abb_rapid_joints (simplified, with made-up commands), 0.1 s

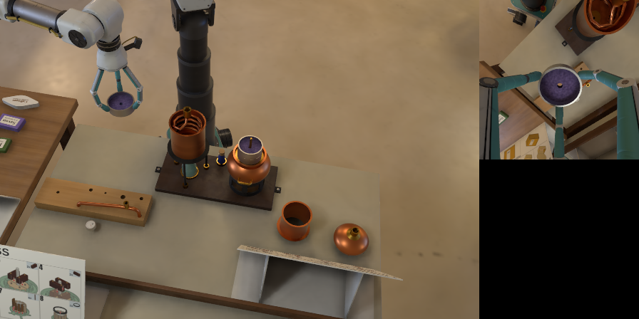R joints 69 82 -70 129 -93 91 -126, 320 -302 368, -1 0 -100, 99 -13 -1, 72, tips 0 -41 199, 37 22 199, -37 22 199. Torso joints 485. Base. Camera 1334 -332 1365, -57 23 -79, 31 95 6
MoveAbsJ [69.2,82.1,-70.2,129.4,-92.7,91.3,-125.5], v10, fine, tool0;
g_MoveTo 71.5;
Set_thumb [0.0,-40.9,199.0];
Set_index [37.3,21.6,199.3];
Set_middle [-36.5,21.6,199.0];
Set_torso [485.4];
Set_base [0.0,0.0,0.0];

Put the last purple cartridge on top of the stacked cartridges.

MoveAbsJ [72.8,68.0,-71.3,123.5,-94.0,95.8,-118.1], v600, fine, tool0;
g_MoveTo 56.9;
Set_thumb [0.0,-24.5,196.2];
Set_index [15.9,8.3,194.7];
Set_middle [-15.3,9.1,194.4];
Set_torso [487.0];
Set_base [0.1,0.0,0.0];
